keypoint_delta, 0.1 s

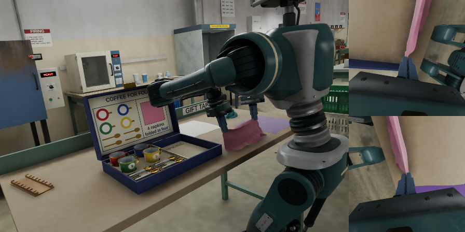R 371 354 1237, 3 97 -25, -62 21 75, 2. L 193 354 1091, 24 97 -8, 63 -22 -74, 2. Base. Camera 449, -2 24 97, 100 10 0

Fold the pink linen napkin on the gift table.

R487505515503499499509498493 L487506513502498499508497492 B500500500
